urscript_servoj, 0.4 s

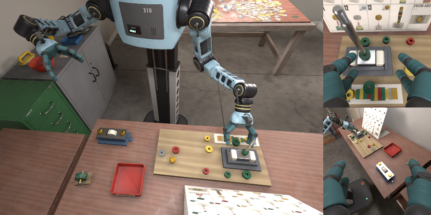R joints -15 61 30 126 -65 77 -129, 388 -235 384, 24 80 -55, 92 -37 -12, 112, tips 19 -66 131, 19 66 131, -19 66 131, -19 -66 131. L joints -20 4 47 115 -143 67 -120, 361 508 120, 64 14 -76, 21 -98 0, 76, tips 19 46 131, 19 -46 131, -19 -47 131, -19 47 131. Torso joints 818. Base. Camera 784 346 775, -59 -26 -76, -34 94 -6
servoj([-0.2617, 1.0658, 0.5164, 2.1924, -1.1275, 1.3483, -2.2476]) # right
rq_move(0) # right
set_thumb([0.019, -0.066, 0.131]) # right
set_index([0.019, 0.066, 0.131]) # right
set_middle([-0.019, 0.066, 0.131]) # right
set_ring([-0.019, -0.066, 0.131]) # right
servoj([-0.3546, 0.0712, 0.8166, 2.0120, -2.4920, 1.1743, -2.0936]) # left
rq_move(81) # left
set_thumb([0.019, 0.046, 0.131]) # left
set_index([0.019, -0.046, 0.131]) # left
set_middle([-0.019, -0.047, 0.131]) # left
set_ring([-0.019, 0.047, 0.131]) # left
set_torso([0.818])
set_base([0.000, 0.000, 0.0000])

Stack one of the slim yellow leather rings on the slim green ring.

servoj([-0.2608, 1.0666, 0.5148, 2.1912, -1.1276, 1.3472, -2.2482]) # right
servoj([-0.5261, -0.0914, 0.7024, 2.1937, -2.4953, 1.1555, -2.1971]) # left
rq_move(78) # left
set_thumb([0.019, 0.047, 0.131]) # left
set_index([0.019, -0.047, 0.131]) # left
set_middle([-0.019, -0.047, 0.130]) # left
set_ring([-0.019, 0.048, 0.130]) # left
